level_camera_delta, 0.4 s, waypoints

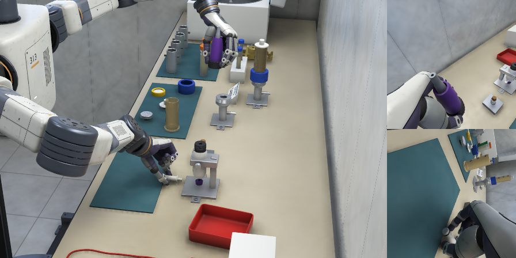R -50 882 1374, 49 87 -8, 15 0 99, 11, tips 15 28 124, 15 65 126, 7 44 74, -10 40 66, -21 39 60. L 78 660 1640, -19 91 -36, -88 1 47, 31, tips 15 -23 124, 24 -70 125, 6 -70 125, -10 -43 55, -22 -42 50. Camera 897, 1 47 88, 100 -2 0

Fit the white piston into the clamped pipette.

R500500500500500500489t500506500i501490500m500500500r500500500l500500499 L500500500500500500485t504468489i498516495m500515494r500501500l500500500
